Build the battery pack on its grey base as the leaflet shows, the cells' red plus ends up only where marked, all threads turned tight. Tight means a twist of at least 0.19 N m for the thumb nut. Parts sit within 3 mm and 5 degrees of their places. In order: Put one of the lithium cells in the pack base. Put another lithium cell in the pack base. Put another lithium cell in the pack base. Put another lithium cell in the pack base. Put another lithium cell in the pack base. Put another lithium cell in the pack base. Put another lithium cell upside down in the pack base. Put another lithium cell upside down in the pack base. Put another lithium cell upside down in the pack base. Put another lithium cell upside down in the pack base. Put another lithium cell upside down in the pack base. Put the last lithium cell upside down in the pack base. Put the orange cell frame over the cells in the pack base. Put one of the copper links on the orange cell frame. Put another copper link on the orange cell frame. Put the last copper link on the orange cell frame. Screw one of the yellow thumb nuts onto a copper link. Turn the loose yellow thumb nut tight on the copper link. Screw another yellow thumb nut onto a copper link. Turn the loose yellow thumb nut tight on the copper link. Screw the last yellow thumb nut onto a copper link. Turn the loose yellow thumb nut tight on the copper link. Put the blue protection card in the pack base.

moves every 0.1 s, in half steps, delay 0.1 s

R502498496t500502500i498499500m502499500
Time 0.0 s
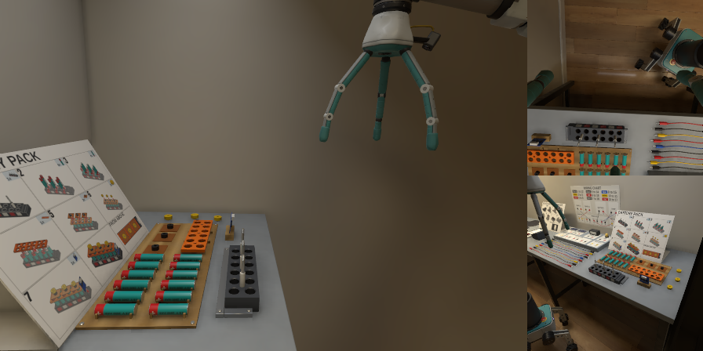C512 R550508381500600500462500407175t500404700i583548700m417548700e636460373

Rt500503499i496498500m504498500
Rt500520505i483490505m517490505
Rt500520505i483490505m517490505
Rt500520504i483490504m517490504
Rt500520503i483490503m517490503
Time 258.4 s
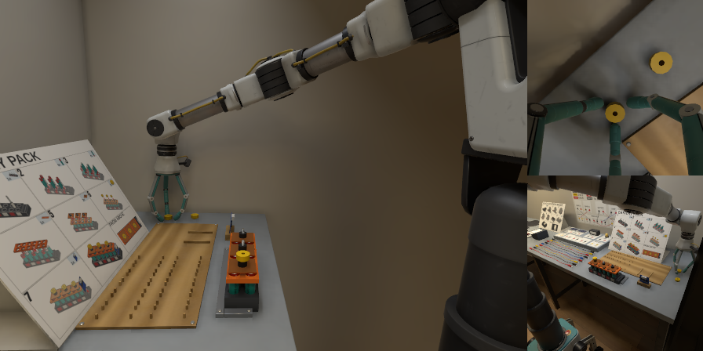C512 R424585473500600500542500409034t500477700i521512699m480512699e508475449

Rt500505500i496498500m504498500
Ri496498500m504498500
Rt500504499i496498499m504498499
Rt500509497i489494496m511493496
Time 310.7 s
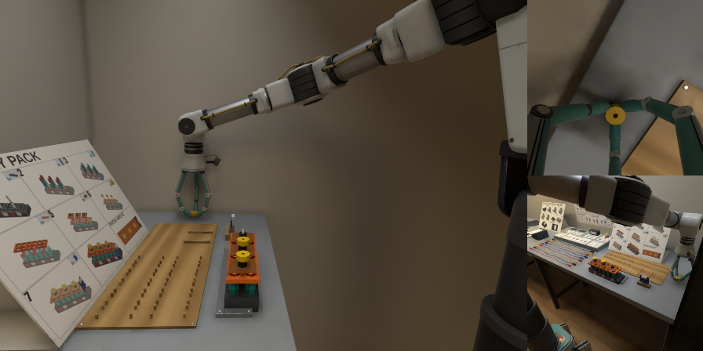C512 R445582478501600500508500400019t500485698i513507699m485509699e529477456

R514372480500488500500e537440540
R529382460500474500500
R549416432500446500500
R568452407498422500500
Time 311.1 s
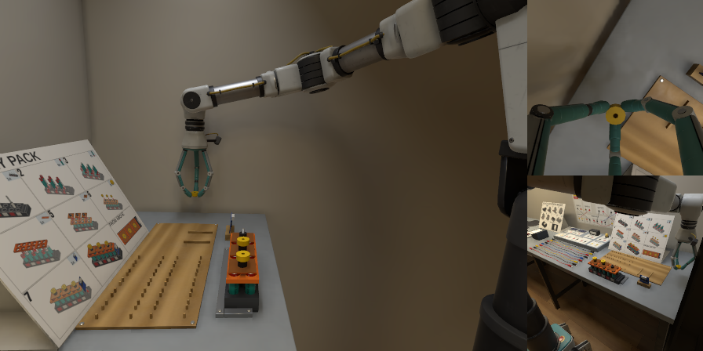C512 R447563475500600501516501401019t500485698i513507699m485509699e535468463

R580480390498404499500
R584494382498396499500
R584496380498392499500
R583498378498390499500
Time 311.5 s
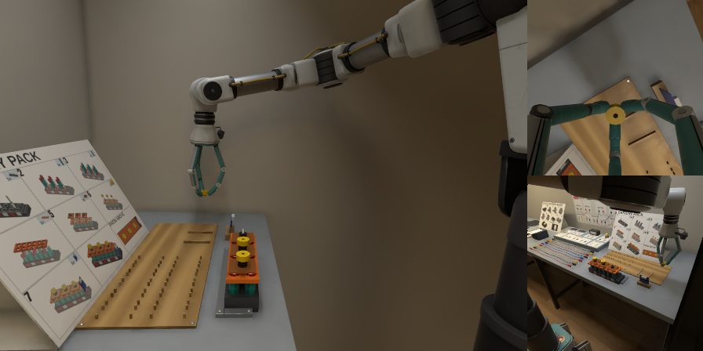C512 R458559459500600501562500422019t500485698i513507699m485509699e546464469

R583498378498392499500t500513496i482492493
R583498378498392499500
R586498380498392499500
R584498380498392500500
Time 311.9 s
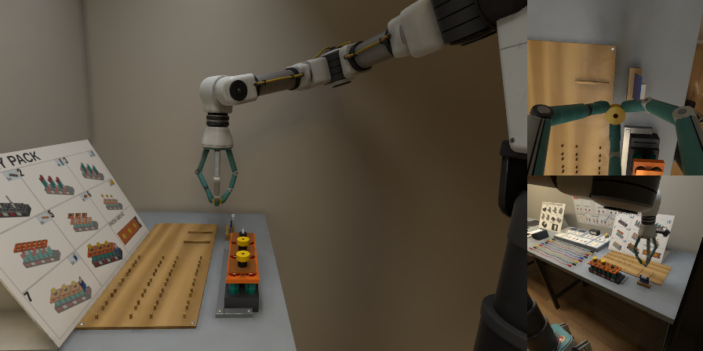C512 R470560440500600500595500470019t500485698i513508699m485509699e552462472

R584498380498392500500e512494505
R584498380498392500500
R584496380498392500500
R580498383498396499500
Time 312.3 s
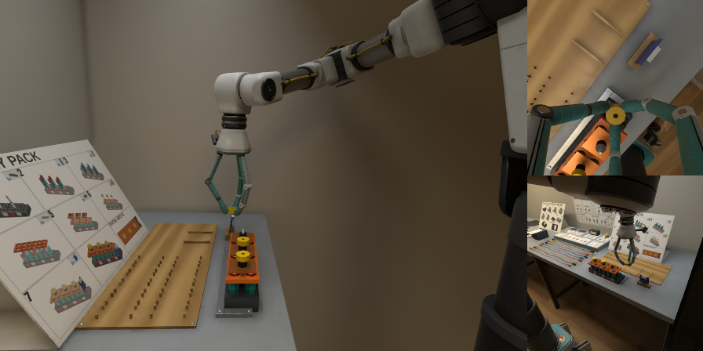C512 R483560421500600500596500528019t500485698i513508699m485509699e554462473

R570498400500418498500
R553498423500446498500
R535498452500472500500t500512496m519490492
R520498474
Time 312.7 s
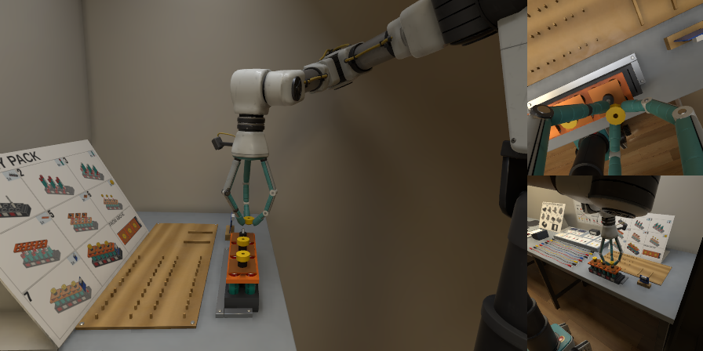C512 R493560406500600500575500566019t500485698i513508699m485509699e552464472

hold
R505498495m520489492
hold
hold
R492500500
